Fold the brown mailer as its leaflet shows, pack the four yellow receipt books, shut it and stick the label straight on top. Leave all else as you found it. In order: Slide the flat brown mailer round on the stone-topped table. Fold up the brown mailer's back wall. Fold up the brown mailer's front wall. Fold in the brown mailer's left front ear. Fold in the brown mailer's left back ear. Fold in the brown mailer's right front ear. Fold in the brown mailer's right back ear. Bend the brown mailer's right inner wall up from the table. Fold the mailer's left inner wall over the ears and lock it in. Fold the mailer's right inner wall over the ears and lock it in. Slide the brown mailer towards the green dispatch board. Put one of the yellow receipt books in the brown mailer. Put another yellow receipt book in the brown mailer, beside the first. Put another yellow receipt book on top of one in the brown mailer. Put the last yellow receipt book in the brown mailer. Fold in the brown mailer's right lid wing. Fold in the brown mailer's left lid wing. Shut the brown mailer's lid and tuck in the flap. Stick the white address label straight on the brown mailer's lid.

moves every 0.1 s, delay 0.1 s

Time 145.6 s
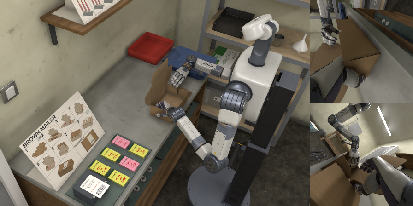C544 R543815620444566450491435424048t515520624i521581626m504585625r487585622l473584611e643802636 L515828570426564523464493407006t513463623i521442624m504441625r488441621l473441609e586810474

Rt500487500
Rt500485500
Rt500489500
Rt501493500
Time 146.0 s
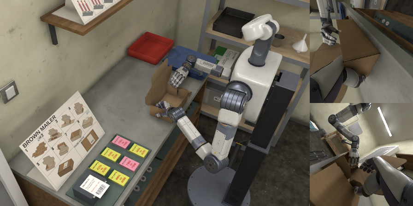C544 R543814620444566450491435425063t514507624i521584626m504585625r487585622l473584611e643802636 L515828570426564523464493407006t513463623i521442624m504441625r488441621l473441609e586810474

hold
Rt501498500
Rt501499500
R500497501502501499500t501504500i500498500m500498500r500498500l499502499
R501489502505503497500t501505500l499502499e509495510
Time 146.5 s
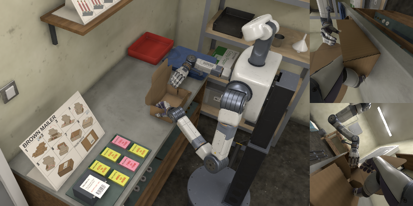C544 R543815620444566450491435424065t514504624i521584626m504584625r487585622l473584611e644802636 L515828570426564523464493407006t513463623i521442624m504441625r488441621l473441609e586810474

R503483504509505495500t501506500i500496500m500496500r500496500l499502499
R505483507512506494500t500506500l499503498
R507485511515507493500t500506500i500496500m500496500r500496500l499498498
R510488515518507491500t500505500r500497500l499503499
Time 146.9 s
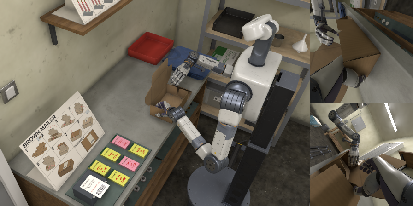C544 R545809623446576463481447418055t515510624i521580626m504581625r487581622l473582611e649798643 L515828570426564523464493407006t513463623i521442624m504441625r488441621l473441609e586810474

R512491519520508490500t500505500i500496500m500496500r500496500l499508498
R515494523521509490500t500501500i500499500m499500500r500494500l500506499
R518499528521510490500t501505500i500497500m500498500r500496500
R520504532522510489500t501509499i500495499m500497499l500501500
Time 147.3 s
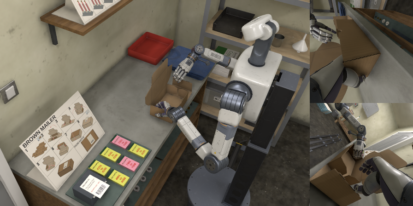C544 R550806630454588487468470410047t515515624i521577626m504577625r487577622l472589609e654792650 L515828570426564523464493407006t513463623i521442624m504441625r488441621l473441609e586810474

R517506527517508491500t501510499i500494499l499500500
R509504515509504496500t500501500i500499500m500499500l500489500
Rt500503500i500498500m500499500l500487500
Rt499497501i500502501m500499501l500492499
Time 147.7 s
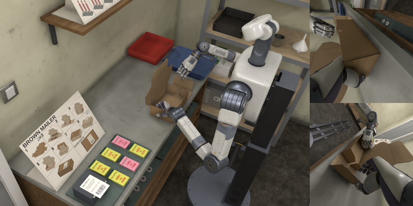C544 R558807640464592512456495410037t516522624i521573625m504575625r487575622l472581610e660786656 L515828570426564523464493407006t513463623i521442624m504441625r488441621l473441609e586810474

Ri500501500
R498503501t500500501i500499500m500497500r500497500l500497500
R499513501499500500500t500505499i500496499m500499499
R499524501498499500500t500504500i500495500m500495500r500495500l500495500
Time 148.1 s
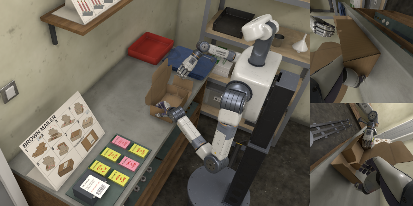C544 R557808640464592512456495410036t515522625i521572625m504573625r487573622l472575609e660786656 L515828570426564523464493407006t513463623i521442624m504441625r488441621l473441609e586810474

R499526501498499500500t500506499i500498500m500499500
R499521501t501512497i500495499m500497499r500495500l500495500
R499516500t499500500i499500500m500500501
R499513500t500505499i500496499m500498500r500496500l500496500
